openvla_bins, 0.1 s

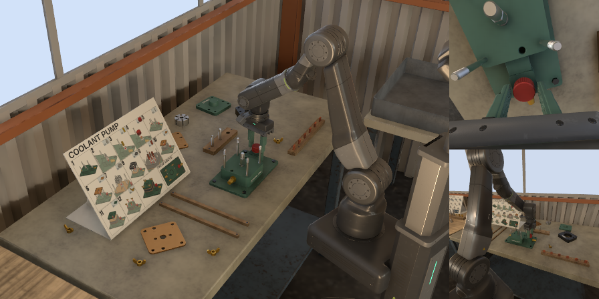R 117 -12 2008, -1 83 55, -73 -38 56, 42. Base. Camera 1169, 1 -83 -55

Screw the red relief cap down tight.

128 128 127 128 95 106 97 128 128 128
